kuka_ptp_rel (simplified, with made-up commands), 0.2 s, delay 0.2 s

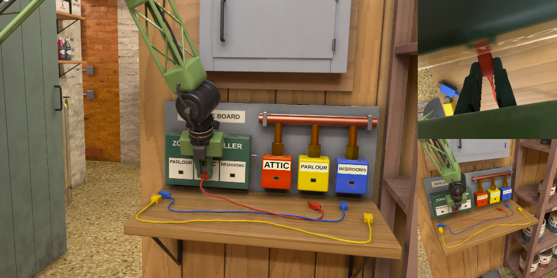R joints -13 38 114 57 24 -108, 800 251 56, 15 38 -91, 93 -37 0, 19. Torso joints 616. Base. Camera 594 -896 365, 18 97 -17, 98 -18 1

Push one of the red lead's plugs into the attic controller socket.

PTP_REL {A1 0.02, A2 -0.03, A3 0.07, A4 0.05, A5 -0.02, A6 -0.08}
GRIP(31.2)
SET_base({forward -0.2, left 0.0, turn_left -0.05})
